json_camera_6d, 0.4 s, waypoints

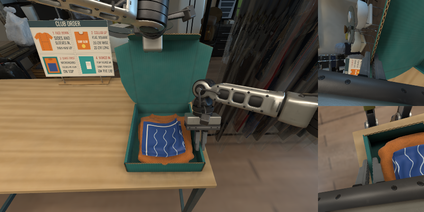R 146 146 504, 0 97 25, -100 0 -1, 9. L -18 -219 444, -1 -25 97, 1 97 25, 6. Base. Head 0 42. Camera 1306, 0 -74 -67
{"right": {"position": [0.146, 0.146, 0.504], "rotation": [0.015, 0.249, -0.968, -1.000, 0.004, -0.015], "gripper": 0.009}, "left": {"position": [-0.018, -0.219, 0.444], "rotation": [1.000, -0.013, 0.011, 0.010, 0.969, 0.249], "gripper": 0.006}, "base": [0.000, 0.000, 0.000], "head": [0.001, 0.733]}

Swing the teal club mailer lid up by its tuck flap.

{"right": {"position": [0.147, 0.147, 0.505], "rotation": [0.018, 0.243, -0.970, -1.000, 0.010, -0.016], "gripper": 0.009}, "left": {"position": [-0.019, -0.211, 0.448], "rotation": [1.000, -0.012, 0.018, 0.004, 0.916, 0.402], "gripper": 0.007}, "base": [0.000, 0.000, 0.000], "head": [0.001, 0.736]}
